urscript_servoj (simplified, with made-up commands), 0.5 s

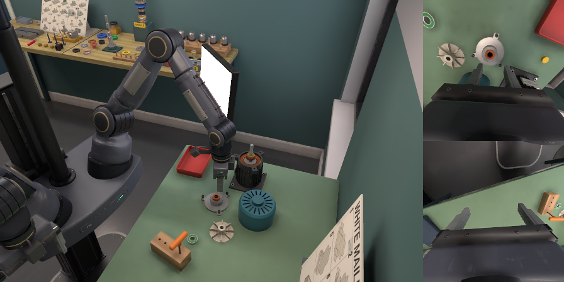R joints 2 -6 0 117 -22 70 5, 317 -290 1082, 0 0 -100, 0 100 0, 110. L joints 1 31 -10 104 -22 44 34, 450 282 918, -1 0 -100, -46 89 1, 47. Torso joints 547. Camera 841 -414 1751, -41 66 -63, 85 52 0
right: servoj([0.0353, -0.1035, -0.0083, 2.0391, -0.3753, 1.2153, 0.0905])
right: rq_move(0)
left: servoj([0.0165, 0.5492, -0.1767, 1.8148, -0.3775, 0.7672, 0.5905])
left: rq_move(145)
set_torso([0.547])

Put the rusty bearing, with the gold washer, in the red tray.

right: servoj([0.0352, -0.1025, -0.0081, 2.0382, -0.3753, 1.2153, 0.0907])
left: servoj([0.1050, 0.4311, -0.1626, 1.5740, -0.3152, 1.0816, 0.3760])
